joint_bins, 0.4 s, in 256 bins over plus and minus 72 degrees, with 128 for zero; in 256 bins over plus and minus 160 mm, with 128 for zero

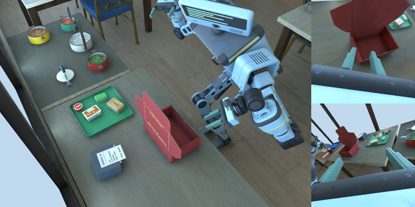R joints 36 40 66 142 -64 84 8, 331 -344 256, 70 71 -12, 67 -70 -26, 110. L joints 35 70 46 130 -89 88 12, 437 417 225, 72 -26 -64, -33 -94 0, 35. Torso joints 266. Base. Camera 877 959 1175, -22 -59 -78, -92 38 -2

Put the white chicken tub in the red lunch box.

128 128 128 128 128 128 128 255 128 128 128 128 128 128 128 82 128 149 177 134
